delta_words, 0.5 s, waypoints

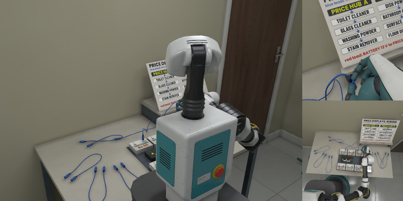R 155 729 1461, -77 64 -1, -4 -3 100, 2, tips 18 35 107, 19 57 108, 6 46 62, -10 43 56, -22 42 51. Base. Camera 899, 1 42 91, 100 -2 0

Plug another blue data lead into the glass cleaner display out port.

R right 1 down 1 away 1 tipaway 0 close 1t501509496i501492495m500500500r500500500l501499500
